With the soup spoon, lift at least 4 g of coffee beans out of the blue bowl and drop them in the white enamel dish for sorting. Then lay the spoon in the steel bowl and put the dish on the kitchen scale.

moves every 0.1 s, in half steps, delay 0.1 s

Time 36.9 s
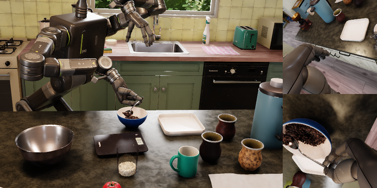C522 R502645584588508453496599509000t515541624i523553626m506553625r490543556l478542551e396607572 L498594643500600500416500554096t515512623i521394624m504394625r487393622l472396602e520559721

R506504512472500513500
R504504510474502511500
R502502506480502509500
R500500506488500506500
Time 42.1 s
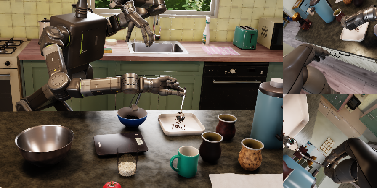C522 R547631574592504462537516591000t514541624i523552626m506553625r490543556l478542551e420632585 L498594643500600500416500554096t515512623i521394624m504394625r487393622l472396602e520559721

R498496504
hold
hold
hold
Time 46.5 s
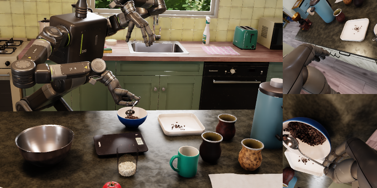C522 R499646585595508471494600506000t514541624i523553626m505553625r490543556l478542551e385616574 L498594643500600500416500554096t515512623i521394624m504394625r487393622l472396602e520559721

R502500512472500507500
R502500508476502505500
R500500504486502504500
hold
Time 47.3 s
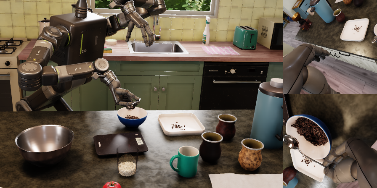C522 R500646587595507469489598487000t514541624i523553626m505553625r490543556l478542551e390619574 L498594643500600500416500554096t515512623i521394624m504394625r487393622l472396602e520559721

hold
hold
R510490508508506496500
R522482513516514491500
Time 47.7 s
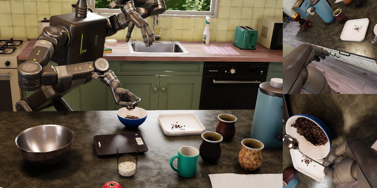C522 R500646587594507467489599489000t514541624i523553626m505553625r490543556l478542551e391619574 L498594643500600500416500554096t515512623i521394624m504394625r487393622l472396602e520559721

R530476515523518485500e538506503
R532474515525522483500
R530472513527522483500
R528472509527522485500
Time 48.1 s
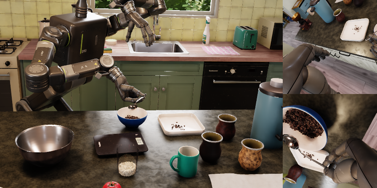C522 R506641589589503455500600507000t514541624i523553626m505553625r490543556l478542551e399621575 L498594643500600500416500554096t515512623i521394624m504394625r487393622l472396602e520559721

R528472507527524483500
R528472505527524483500
R524474503527522483500
R522472501527522483500
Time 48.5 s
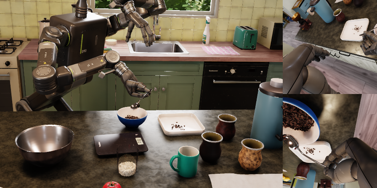C522 R512636589581503441515595526000t514541624i523553626m505553625r490543556l478542551e407623577 L498594643500600500416500554096t515512623i521394624m504394625r487393622l472396602e520559721

R520476499527522483500
R518476497525522483500
R516482493525524483500
R512490490525524481500
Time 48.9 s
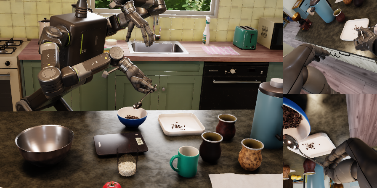C522 R515632587570507429532586539000t514541624i523553626m505553625r490543556l478542551e412625579 L498594643500600500416500554096t515512623i521394624m504394625r487393622l472396602e520559721

R508502488523522479500
R506510486519520477500
R502518488513516482500
R500522492506510490500
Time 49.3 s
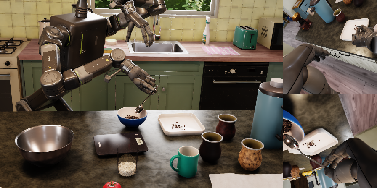C522 R517634584560508421550574545000t514541624i523553626m505553625r490543556l478542551e411631581 L498594643500600500416500554096t515512623i521394624m504394625r487393622l472396602e520559721

R498526498
R496530500498502504500
R492528498492502512500
R492528498487500518500
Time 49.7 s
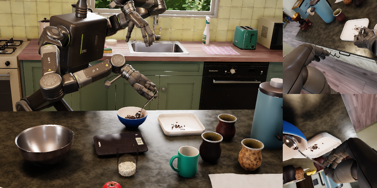C522 R516641583558508419549576543000t514541624i523552626m505553625r490543556l478542551e410633582 L498594643500600500416500554096t515512623i521394624m504394625r487393622l472396602e520559721

R492524498485500522500
R490524498485500524500
R488520496485500524500
R488516494485500522500
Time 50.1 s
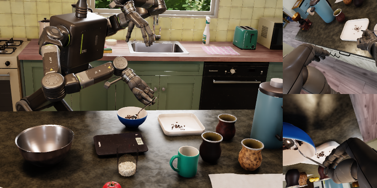C522 R514646582557509418536587534000t514541624i523552625m505553625r490543556l478542551e412632582 L498594643500600500416500554096t515512623i521394624m504394625r487393622l472396602e520559721

R488512494485500520500
R486508494487500518500
R480494489494500508500
R476480487500500500500
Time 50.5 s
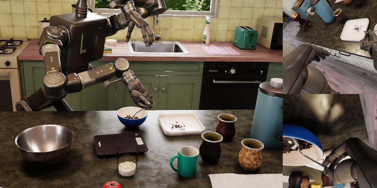C522 R511648580556508418526593527000t514541624i523552626m505553625r490543556l478542551e413631582 L498594643500600500416500554096t515512623i521394624m504394625r487393622l472396602e520559721

R478480487500500500500
R486484494496500506500
R494490498490502514500
R502492504487500520500
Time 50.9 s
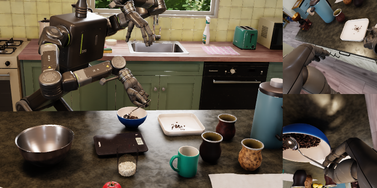C522 R508645577556508417523594525000t514541624i523553626m505553625r490543556l478542551e411628580 L498594643500600500416500554096t515512623i521394624m504394625r487393622l472396602e520559721

R506492506485500522500
R506492506485500520500
R508496508483500523500
R510502510481500527500
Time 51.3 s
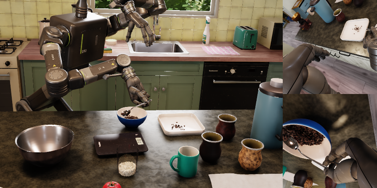C522 R509644578555508417507599514000t514541624i523553626m505553625r490543556l478542551e418626581 L498594643500600500416500554096t515512623i521394624m504394625r487393622l472396602e520559721

R512504510479500529500
R510506510481502527500
R508504508483502523500
R504504506485500520500
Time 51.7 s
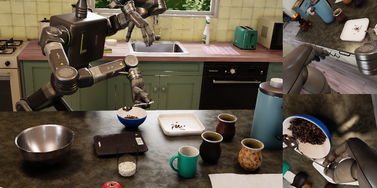C522 R511646580553507415488599501000t514541624i523553626m505553625r490543556l478542551e427625585 L498594643500600500416500554096t515512623i521394624m504394625r487393622l472396602e520559721

R500500502492500512500
R498500502
hold
R500498502
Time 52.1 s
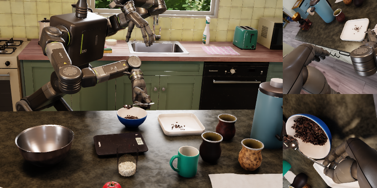C522 R511646580552507415483598497000t514541624i523553626m505553625r490543556l478542551e429624585 L498594643500600500416500554096t515512623i521394624m504394625r487393622l472396602e520559721

hold
hold
hold
hold
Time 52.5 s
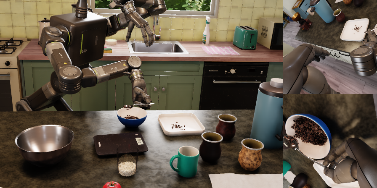C522 R512646580552507415483599497000t514541624i523553626m505553625r490543556l478542551e429624585 L498594643500600500416500554096t515512623i521394624m504394625r487393622l472396602e520559721

hold
R516500507496500506500
R536502509494500510500
R552504514494500510500
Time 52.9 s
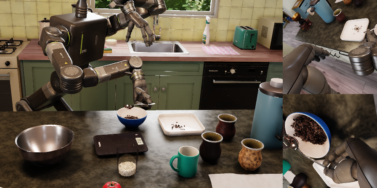C522 R515647580552507415480598495000t514541624i523553626m505553625r490543556l478542551e433624587 L498594643500600500416500554096t515512623i521394624m504394625r487393622l472396602e520559721

R559504516494500508500
R565504518
R569502518500498498500
R575500519504498494500
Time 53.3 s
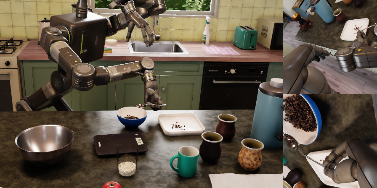C522 R529648583552506415477597493000t514541624i523553626m505553625r490543556l478542551e444623596 L498594643500600500416500554096t515512623i521394624m504394625r487393622l472396602e520559721

R575500519506498492500
R575500519506500492500
R575500519504500492500
R575500519504498492500
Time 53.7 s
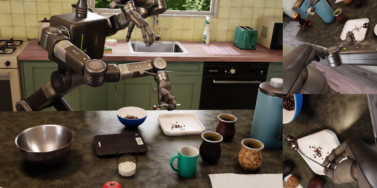C522 R543649586552507415481598496000t514541624i523553626m505553625r490543556l478542551e452622604 L498594643500600500416500554096t515512623i521394624m504394625r487393622l472396602e520559721

R573500519506498490500
R571498518508498488500e552468566
R567494518510500486500e546458566
R548486512515500478500e523472533
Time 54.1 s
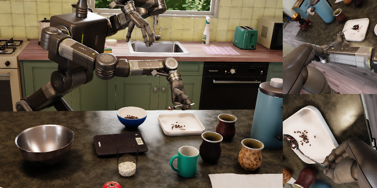C522 R560649590553507415489599502000t514541624i523553626m505553625r490543556l478542551e465615620 L498594643500600500416500554096t515512623i521394624m504394625r487393622l472396602e520559721

R526480505519498471500e496492490
R506476496521498469500
R494476494523498469500
R488478494523500469500
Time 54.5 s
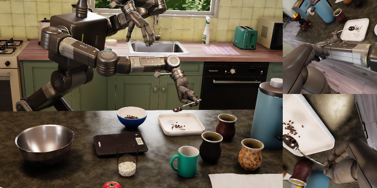C522 R563645591555508417510598516000t514541624i523553626m505553625r490543556l478542551e462615615 L498594643500600500416500554096t515512623i521394624m504394625r487393622l472396602e520559721

R486478494521500467500
R484480493521500467500
R480480489521500469500
R480480487521500469500
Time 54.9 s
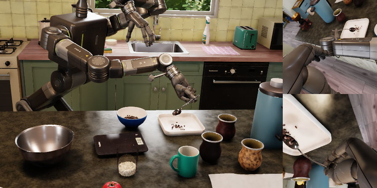C522 R560642589556508418532589531000t514541624i523552626m505553625r490543556l478542551e454619604 L498594643500600500416500554096t515512623i521394624m504394625r487393622l472396602e520559721

R478482487521500469500
R478482485521500469500
R476480485519500469500
R476478485521500469500
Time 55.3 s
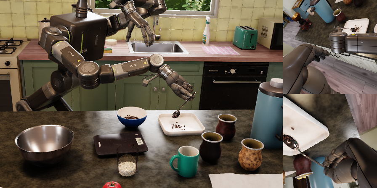C522 R556638586558508419551574544000t514541624i523552626m505553625r490543556l478542551e444624596 L498594643500600500416500554096t515512623i521394624m504394625r487393622l472396602e520559721

R476476487521500469500
R474476485521500469500
R472478485521500469500
R473480483521500469500
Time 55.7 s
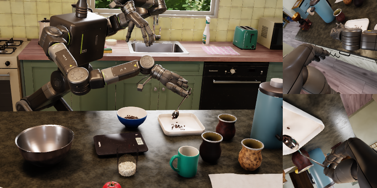C522 R551634582560508420565553554000t514541624i523552625m505553625r490543556l478542551e434630591 L498594643500600500416500554096t515512623i521394624m504394625r487393622l472396602e520559721

R473484483519500469500
R471488481519500467500t504520491i497487494m500492495
R471490483519500469500
R474492485517500473500
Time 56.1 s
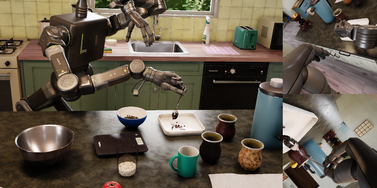C522 R545632578561506421575528560000t514541624i523552625m505553625r490543556l478542551e425637590 L498594643500600500416500554096t515512623i521394624m504394625r487393622l472396602e520559721

R480492489515500478500
R488496494508500488500
hold
hold
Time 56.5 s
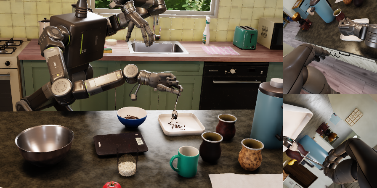C522 R543631577562505422577516562000t514541624i523552625m505553624r490543556l478542551e420641590 L498594643500600500416500554096t515512623i521394624m504394625r487393622l472396602e520559721

hold
hold
R498498502
hold
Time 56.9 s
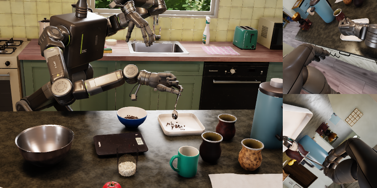C522 R543631577562505422577516562000t514541624i523552625m505553624r490543556l478542551e420641590 L498594643500600500416500554096t515512623i521394624m504394625r487393622l472396602e520559721

hold
R494478496500500504500
R488458490500502508500
R483432479500502512500
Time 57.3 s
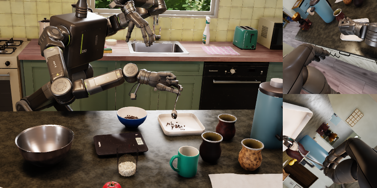C522 R542627575562506421577518562000t514541624i523552625m505553624r490543556l478542551e420637588 L498594643500600500416500554096t515512623i521394624m504394625r487393622l472396602e520559721

R477422473501502518500
R471408467501502520500
R467414467501502520500
R459426457501502522500
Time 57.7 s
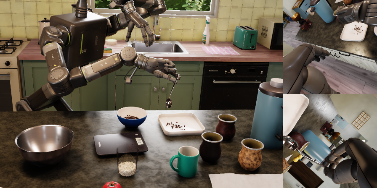C522 R536611569559515421575528561000t514541624i523552625m505553624r490543556l478542551e420622580 L498594643500600500416500554096t515512623i521394624m504394625r487393622l472396602e520559721

R448446448501502522500
R436468440501502522500
R430486438501502520500
R428498436501502520500
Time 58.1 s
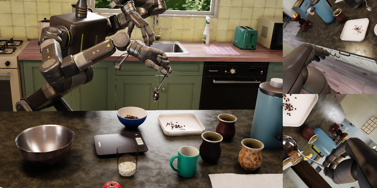C522 R524604556555524420570539560000t514541624i523552625m505553624r490543556l478542551e412612575 L498594643500600500416500554096t515512623i521394624m504394625r487393622l472396602e520559721

R428502436501502518500
R426502433501502520500
R426502435501502520500
R426502435501502520500t503521492m500493497
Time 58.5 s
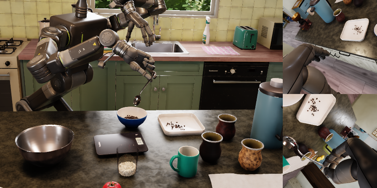C522 R510606544551532420565546560000t514541624i523552625m505553624r490543556l478542551e404609573 L498594643500600500416500554096t515512623i521394624m504394625r487393622l472396602e520559721

R426504435501502518500
R426504435501502518500
R424506435499502520500
R424506435499502520500
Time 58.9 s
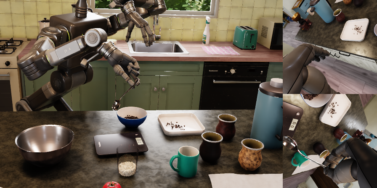C522 R492608528544540420558555559000t514541624i523552625m506553625r490543556l478542551e394605572 L498594643500600500416500554096t515512623i521394624m504394625r487393622l472396602e520559722

R424506435501502520500
R424506433501502520500e478482499
R424508435501504518500
R422508435499504520500
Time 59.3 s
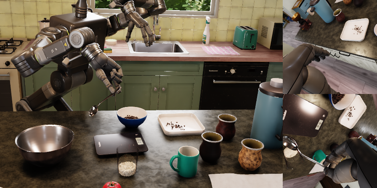C522 R476610513537546419551562559000t514541624i523553625m506553625r490543556l478542551e389602572 L498594643500600500416500554096t515512623i521394624m504394625r487393622l472396602e520560722

R422510437499502520500
R424518441501502516500
R430530448502502514500
R435544460500502510500
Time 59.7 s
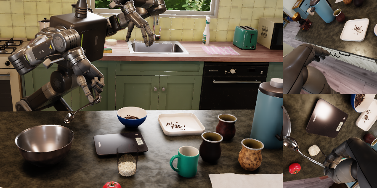C522 R460615500531551419544567559000t514541624i523553625m506553625r490543556l478542551e386601572 L498594643500600500416500554096t515512623i521394624m504394625r487393622l472396602e520559722

R445554472
R451562480
R455564482
R455566484
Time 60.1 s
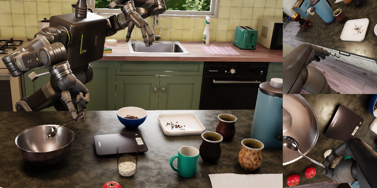C522 R450628495529551419543569559000t514541624i523553625m506553625r490543556l478542551e378604573 L498594643500600500416500554096t515512623i521394624m504394625r487393622l472396602e520559722

R455566484
R464554487
R472544491
R482532499
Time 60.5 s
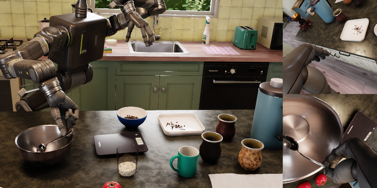C522 R442640491529551419543569559000t514541624i523553625m506553625r490543556l478542551e373607574 L498594643500600500416500554096t515512623i521394624m504394625r487393622l472396602e520559722

R488524502500500502500
R496512504
hold
R500496504
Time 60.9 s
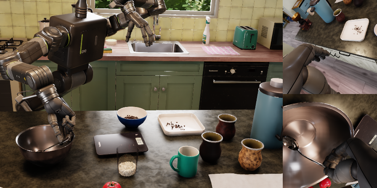C522 R441644491529551419542569559000t514541624i523553625m506553625r490543556l478542551e372608575 L498594643500600500416500554096t515512623i521394624m504394625r487393622l472396602e520560722

hold
hold
hold
Rt501511496i499493497m500496498
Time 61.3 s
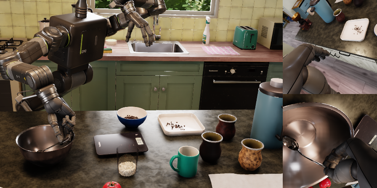C522 R440644491529551419542569559000t514541624i523553625m506553625r490543556l478542551e372607575 L498594643500600500416500554096t515512623i521394624m504394625r487393622l472396602e520560722

Rt501500500i500499500m500499500
Rt500499500i500501500m500501500
Rt500499500i499501500m500502500
Rt499499499i499501499m500503500
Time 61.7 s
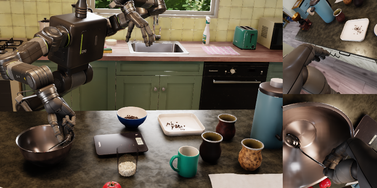C522 R440644491529551419542569559001t515539625i523555626m506554625r490543556l478542551e372607575 L498594643500600500416500554096t515512623i521394624m504394625r487393622l472396602e520560722

Rt500498499i499502499m500504500
Rt500491500i500510500m500510500r500498504l500498503
Ri501510500m500512500r500499504l500499503
Ri501506500m500511500r500498507l501498506
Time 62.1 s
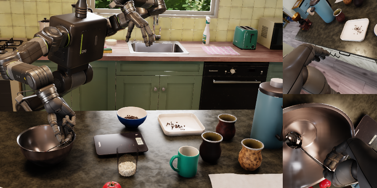C522 R440644491529551419542569559016t515532624i523563626m506563625r490542559l478541553e372607575 L498594643500600500416500554096t515512623i521394624m504394625r487393622l472396602e520560722

Rm501508500l501500503
R498490510r500500503l500500503
R493480522m501502501r500500502l500500502
R489466528m500500501r500500502
